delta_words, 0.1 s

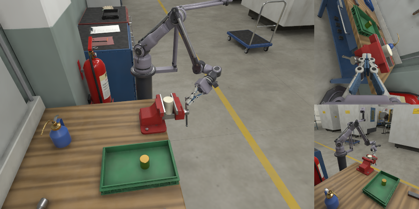R 163 633 778, -67 37 -64, -63 -74 23, 0. Camera 1555, 0 64 77, 100 0 0

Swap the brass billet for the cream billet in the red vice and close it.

R left 8 down 20 away 37 tipaway 0 open 1
